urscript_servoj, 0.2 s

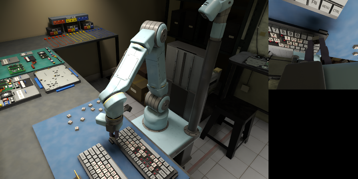R joints -5 7 12 120 -19 63 -28, 412 104 932, 0 0 -100, 49 -87 0, 15. Torso joints 376. Camera 672 555 1508, -52 -65 -56, -79 62 1
servoj([-0.0934, 0.1159, 0.2120, 2.0942, -0.3288, 1.0947, -0.4830])
rq_move(202)
set_torso([0.376])

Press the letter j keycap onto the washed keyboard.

servoj([-0.2018, 0.1067, 0.2448, 2.1138, -0.3332, 1.0938, -0.0942])
rq_move(212)
